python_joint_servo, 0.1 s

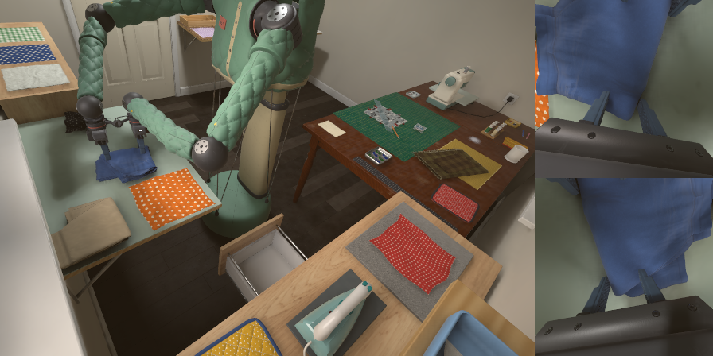R joints 71 32 -103 96 76 -57 -104, 724 -24 826, -1 24 -97, 16 96 24, 50. L joints 54 26 -90 108 47 -98 75, 587 -2 826, 9 23 -97, -15 -96 -24, 51. Torso joints 836. Base. Camera 837 1038 1663, -53 -50 -69, -78 61 16
right.servo_j([1.234, 0.555, -1.791, 1.672, 1.325, -0.988, -1.814])
right.gripper.move(0.050)
left.servo_j([0.945, 0.446, -1.568, 1.893, 0.829, -1.718, 1.304])
left.gripper.move(0.051)
torso.move(0.836)
base.move(0.000, 0.000, 0.000)

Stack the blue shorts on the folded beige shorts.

right.servo_j([1.231, 0.553, -1.792, 1.670, 1.323, -0.986, -1.813])
left.servo_j([0.942, 0.445, -1.570, 1.889, 0.825, -1.714, 1.302])
